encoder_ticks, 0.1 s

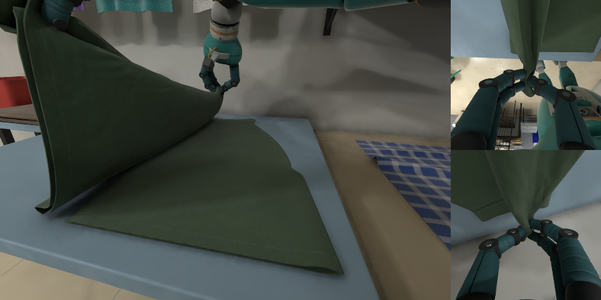R joints 104 34 -58 58 51 -72 -14, 771 -86 880, 57 0 -82, 40 87 28, 0, tips 0 -6 144, 12 12 144, -12 9 148. L joints 119 55 -65 106 -65 107 -33, 412 103 987, -19 10 -98, -41 -91 -1, 0, tips 0 10 144, 12 -7 145, -12 -6 146. Torso joints 386. Base. Head -8 23. Camera 188 -14 946, 91 -14 -39, -15 -99 0
3228,2430,1384,2707,2630,1232,1891,0,0,-6,144,12,12,144,-12,9,148,3404,2678,1304,3254,1306,3265,1677,0,0,10,144,12,-7,145,-12,-6,146,386,0,0,2048,1951,2308

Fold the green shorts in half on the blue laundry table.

3218,2436,1386,2714,2631,1240,1892,0,0,20,128,12,-4,137,-12,-17,134,3432,2659,1270,3259,1312,3243,1698,0,0,-16,128,12,13,135,-12,14,135,387,0,0,2048,1952,2308
